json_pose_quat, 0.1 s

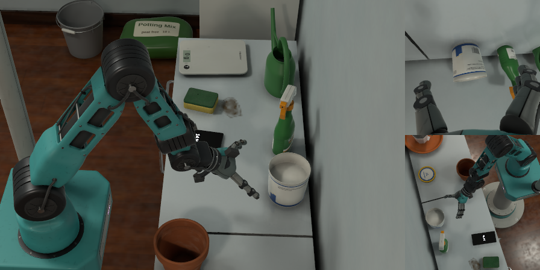R 508 168 120, 72 30 -63, -29 95 13, 106, tips 0 -77 113, 19 76 114, 0 76 114, -19 76 114. Camera 439 -962 1449, -3 68 -73, 100 4 0
{"arm": {"position": [0.508, 0.168, 0.120], "rotation": [0.416, -0.106, 0.896, 0.119], "gripper": 0.106, "thumb": [0.000, -0.077, 0.113], "index": [0.019, 0.076, 0.114], "middle": [0.000, 0.076, 0.114], "ring": [-0.019, 0.076, 0.114]}}

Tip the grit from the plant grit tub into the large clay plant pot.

{"arm": {"position": [0.523, 0.165, 0.105], "rotation": [0.444, -0.153, 0.878, 0.094], "thumb": [0.000, -0.078, 0.113]}}
